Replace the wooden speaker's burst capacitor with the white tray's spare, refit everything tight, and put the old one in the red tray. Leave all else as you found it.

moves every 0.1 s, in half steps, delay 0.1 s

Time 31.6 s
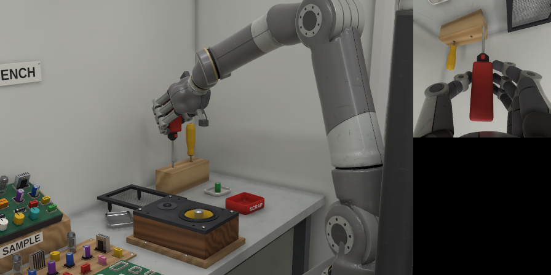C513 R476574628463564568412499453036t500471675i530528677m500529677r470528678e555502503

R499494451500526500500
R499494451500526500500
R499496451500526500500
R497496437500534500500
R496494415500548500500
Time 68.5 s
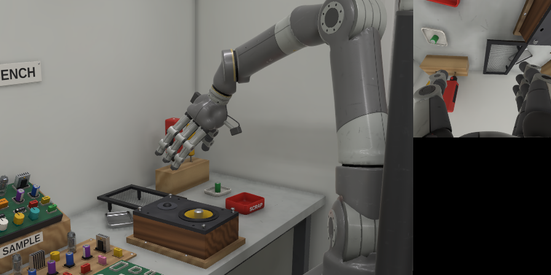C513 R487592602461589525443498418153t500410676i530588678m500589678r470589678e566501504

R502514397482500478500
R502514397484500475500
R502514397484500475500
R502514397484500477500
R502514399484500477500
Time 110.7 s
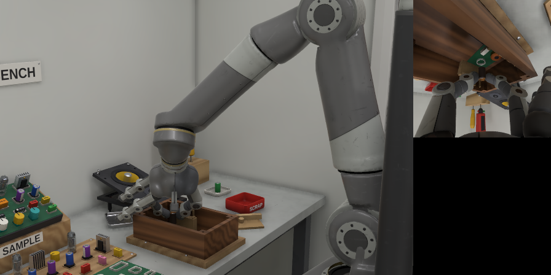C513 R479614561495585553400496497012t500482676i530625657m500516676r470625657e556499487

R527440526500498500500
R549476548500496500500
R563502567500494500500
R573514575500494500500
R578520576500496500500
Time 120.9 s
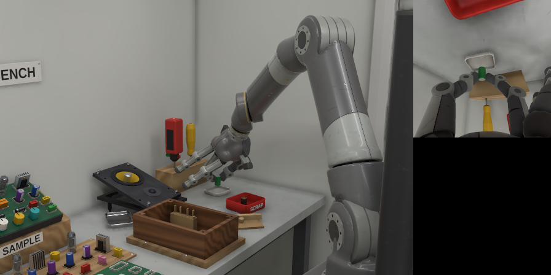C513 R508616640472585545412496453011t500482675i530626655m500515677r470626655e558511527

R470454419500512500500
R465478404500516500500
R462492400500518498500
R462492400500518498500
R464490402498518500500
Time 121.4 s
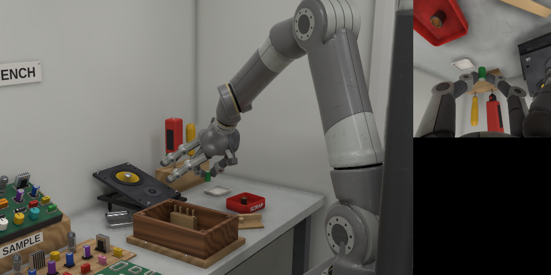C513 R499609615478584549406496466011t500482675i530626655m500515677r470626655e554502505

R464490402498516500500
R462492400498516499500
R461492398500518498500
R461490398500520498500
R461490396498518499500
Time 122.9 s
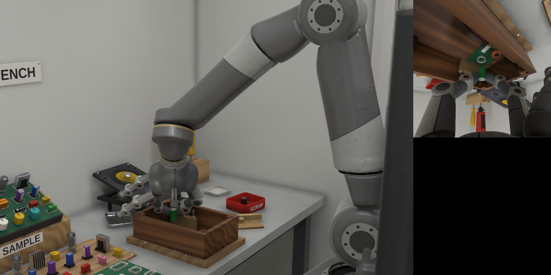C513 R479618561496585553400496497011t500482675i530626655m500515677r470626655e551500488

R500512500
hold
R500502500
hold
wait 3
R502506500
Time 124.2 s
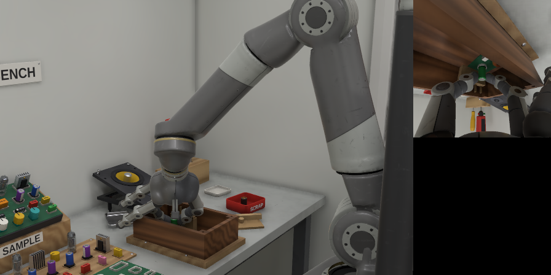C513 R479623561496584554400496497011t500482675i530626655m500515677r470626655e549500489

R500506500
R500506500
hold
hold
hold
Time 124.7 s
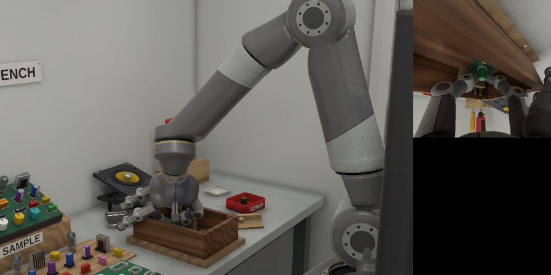C513 R479624561495584554400496497011t500482675i530626655m500515677r470626655e548501489

R500506500
R500510500
R500514500
R500516498
R500520498
R500522498
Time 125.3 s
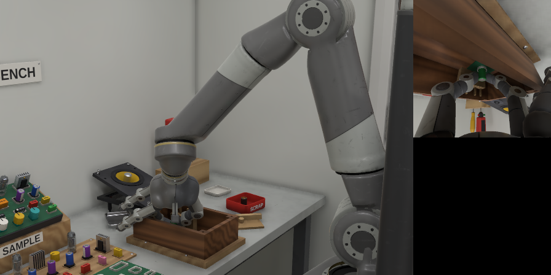C513 R479624561495584554400496497010t500482674i530626655m500515676r470626655e547501489

hold
R500520498
R500514498
R500506498
R500502498
R500498498
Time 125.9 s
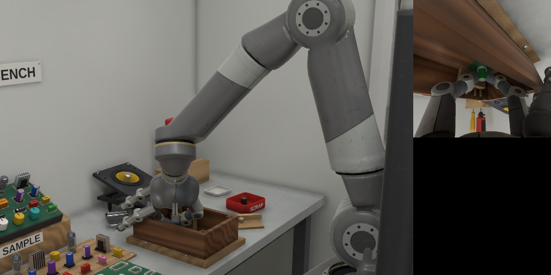C513 R479624561495584554400496497010t500482674i530626655m500516676r470626655e548501489

R500496498
R500496498
hold
R500496498
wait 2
Rt500515494m500477490
Rt500501500m500499500
Rt500499500m500501500
Rt500498500m500502500
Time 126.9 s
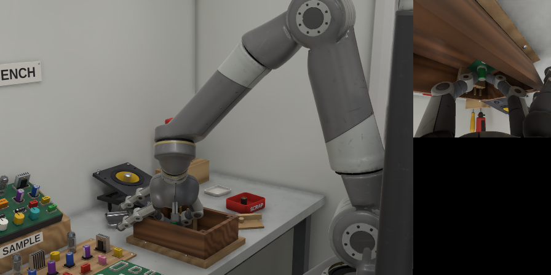C513 R479624561495584554400496497013t500480675i530626655m500517677r470626655e548501489

R500498500t500499499
hold
hold
hold
R500488500
R500464500
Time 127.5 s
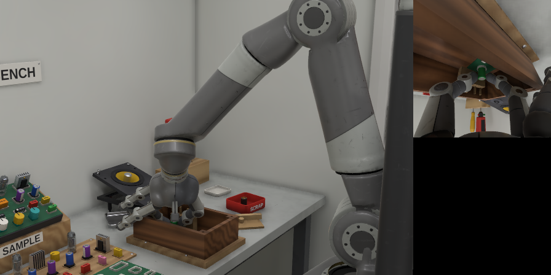C513 R479623561496584554400496497017t500479675i530626655m500518677r470626655e549500488

R502436500
R502412500500502500500m500501500
R505406503498512500500t500499501i500499501m500502500r500499501
R510414508494526499500t500498501
R517442512492542500500m500502501
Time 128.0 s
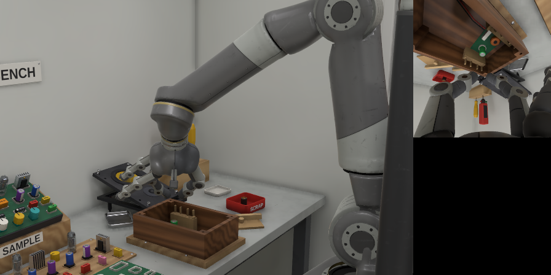C513 R481601561500585552400496507019t500478675i530625656m500520677r470626656e559498484

R524478515490556500500i500499501r500499501
R528506516488564501500
R529518518488566503500m500501500
R531520517489564505500
R530520515489564507500
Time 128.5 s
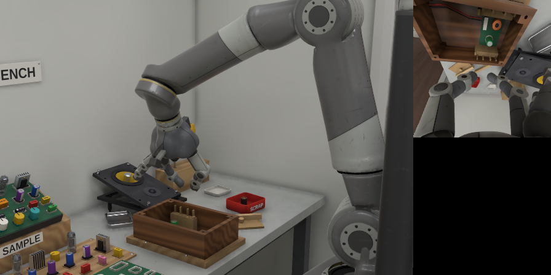C513 R489600565523590536420497560021t500477675i530625657m500521678r470625657e549500490

R531520517492564508500
R531520517492564508500
R533520517492564510500
R533520517495564512500
R535520516496562511500
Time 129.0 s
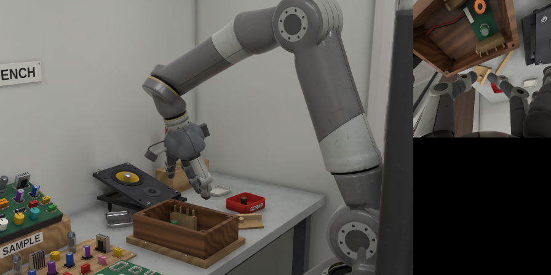C513 R497606569530595512471497596021t500477675i530624657m500522678r470625657e543503498

R533518517496562511500
R535518516497564513500
R535520516499564513500
R534520514503562512500
R534520514505562511500
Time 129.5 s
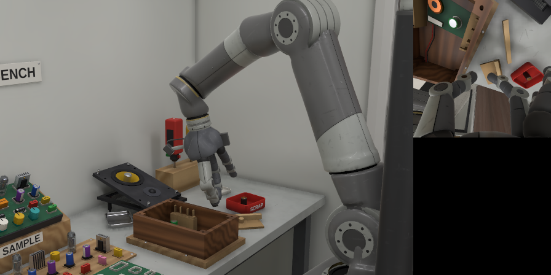C513 R507612573520598495531498595021t500477675i530624657m500522678r470625657e544504502

R534518514505562513500
R534518514507562513500
R536518512507564511500
R534518512508564508500
R534520512510562508500
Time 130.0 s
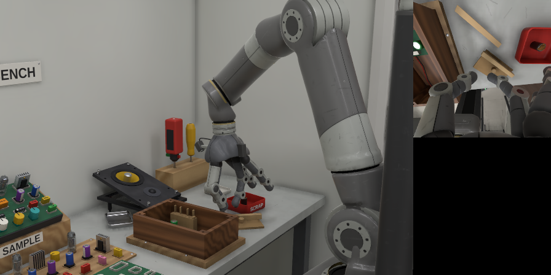C513 R516617577506600493580500560021t500477675i530624657m500522678r470625657e549503502

R534520512510562508500
R529516510510556506500
R523512509509544502500
R514508505506526501500
R506504501502510500500
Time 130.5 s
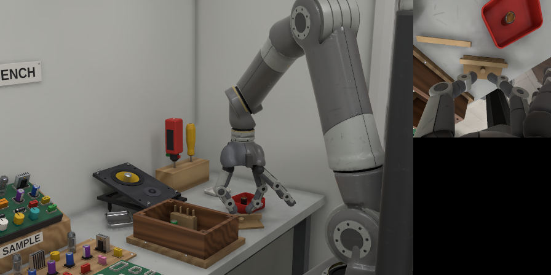C513 R522621579500600500598500518021t500477675i530624657m500522678r470625657e552502500

hold
hold
Rt500498501
Rt500489504m500510503
Rt500467508m500532506
Rt500445504m500554503
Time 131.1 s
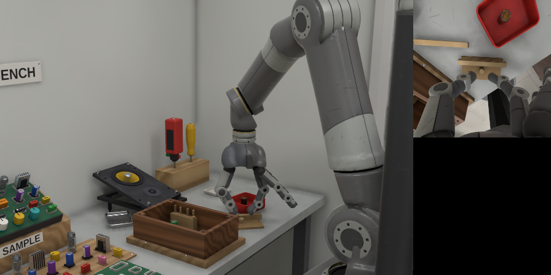C513 R523621579500600500598500517041t500468679i530624657m500532681r470625657e552502500

Rt500444498m500558497
Rt500455493m500541494
Rt500475493
Rt500487496
Rt500495498
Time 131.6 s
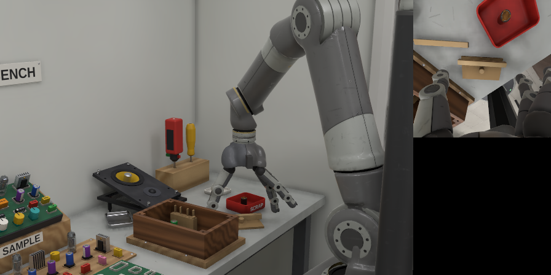C513 R523621579500600500598500517153t500411677i530624657m500589679r470625657e552502500

Rt500503499m500500498
Rt500500499m500492502
Rt500522507m500475507
Rt500529508m500475506
Rm500475505
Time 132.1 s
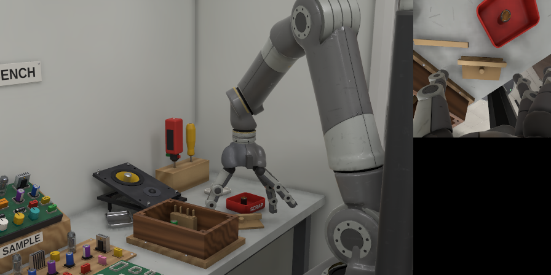C513 R523621579500600500598500517126t500422681i530624657m500571683r470625657e552502500

Rt500519503m500474502
Rt500513501m500475501
Rt500511500m500475500
Rt500511499m500477498
Rt500513498m500483497
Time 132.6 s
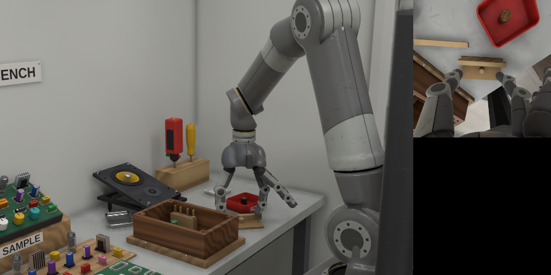C513 R523621579500600500598500517067t500445684i530624657m500536685r470625657e552502500

Rt500515497m500488497
Rt500515495m500492496
Rt500515494m500493496
Rt500490495m500512494
R500504500t500487496m500513480
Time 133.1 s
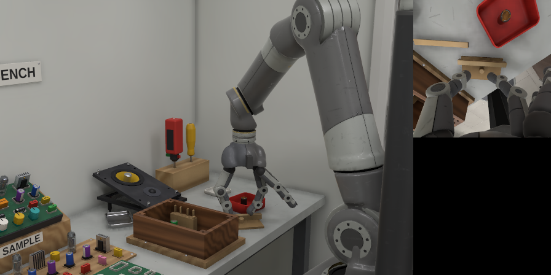C513 R523621579500600500598500517036t500463678i530624657m500522679r470625657e552502500

R500508500t500493490
R500508500t500505486m500504486
R500508500t500510482m500495495
R500506500t500510487m500490499
R498506500t500507492m500488500
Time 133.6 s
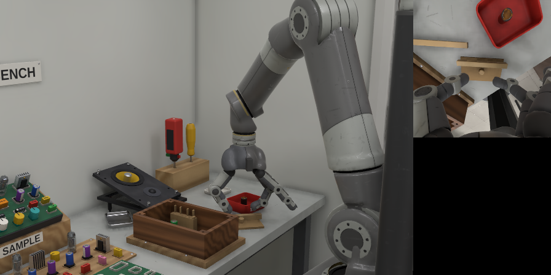C513 R523623579500600500598500517041t500464661i530624657m500528660r470625657e551502501

R500506500t500505497m500489500
R500506500t500504500m500495500
R500506500t500504501m500496500
R500506500t500505501
R500506500502502500500t500508501
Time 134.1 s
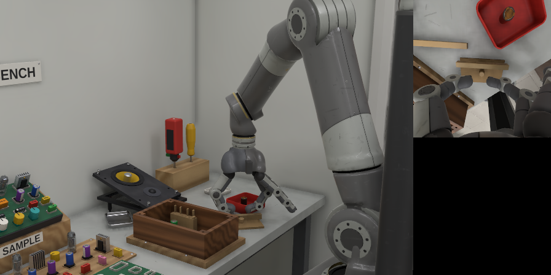C513 R522625579500600500598500517025t500470658i530624657m500518660r470625657e550502501

R500506500t500506500
R500506500500500500500t500506500
R500506500t500505500
R500506500t500505500
R500506500t500503498i500498502m500494497r500498502
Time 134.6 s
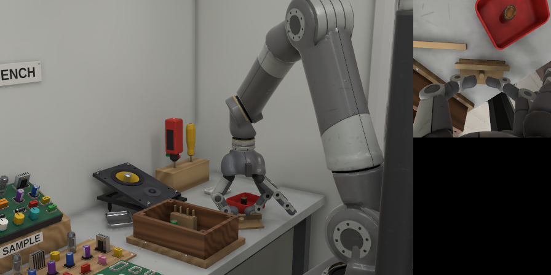C513 R522627579500600500599500517015t500479658i530624657m500517660r470625657e550503502

Rt500502500i500500501m500500499r500500501
Rt500501500m500501500
R500500500
hold
Rt500498500m500502501r500501499
Rm500502500
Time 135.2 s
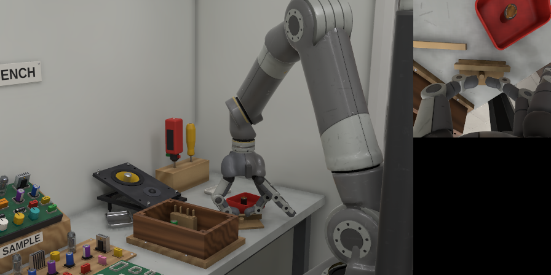C513 R522627579500600500599500517016t500479658i530624657m500518660r470623658e549503502

hold
R500508500
R500514500
R500516500
R500516500
R500516500
R500514500
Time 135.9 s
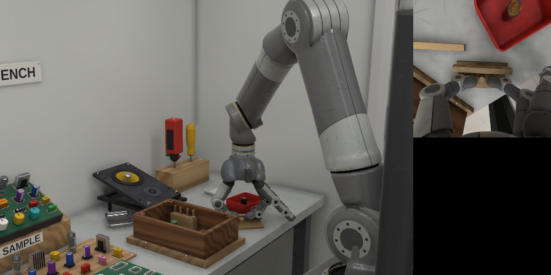C513 R522631579500600500599500517017t500479658i530624657m500519660r470623658e547504504

hold
hold
Rt500505500m500496500
hold
hold
Rt500499501m500496501
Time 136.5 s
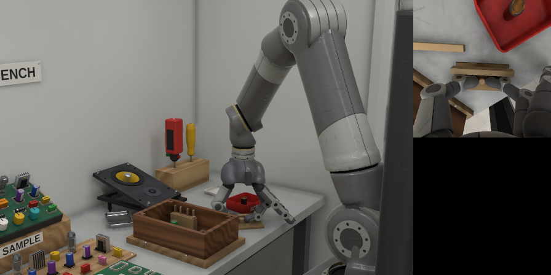C513 R522632579500600500599500517011t500482658i530624657m500516660r470623658e547504504

Rt500500499m500498499r500501499
Rt500502498i500496503m500494497r500497502
Rt500505497i500493506m500492495r500493506
Ri500493506m500493496r500491507
Rt500505498i500492506m500493497r500493505
Ri500492506r500494504
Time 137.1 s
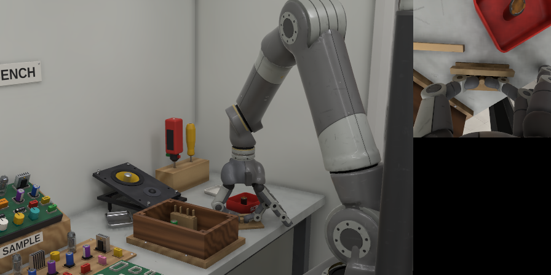C513 R522632579500600500599500517009t500482656i530617664m500514659r470613666e547504504

R500498500i500492506r500493505
R500496500i500492505m500492497r500492505
R500492500t500505498i500492505
R500488500i500493505r500497501
R500484500t500506498i500492505r500497501
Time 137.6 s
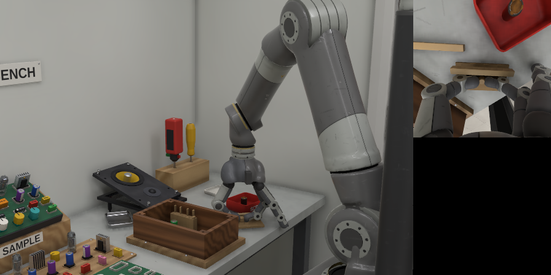C513 R522631579500600500599500517009t500482657i530607670m500514659r470604672e548503503

R500470500i500494503r500496502
R498454499i500499500r500494503
R491436496500496500500i500499500m500491496r500494503
R479430491500490500500i500497501
R463436482500480500500
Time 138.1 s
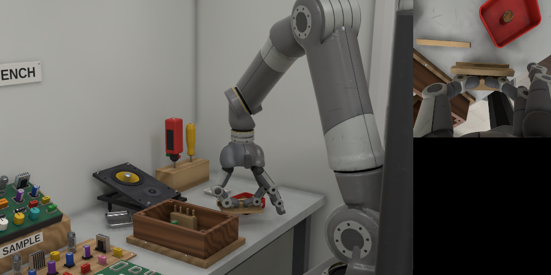C513 R520617578500600501598500520009t500483657i530601673m500515660r470597675e554501498

R449448475500474500500i500495502r500497501
R435464470500468500500i500495502
R430478467498466499500
R426484464498464499500
R428488464500464500500
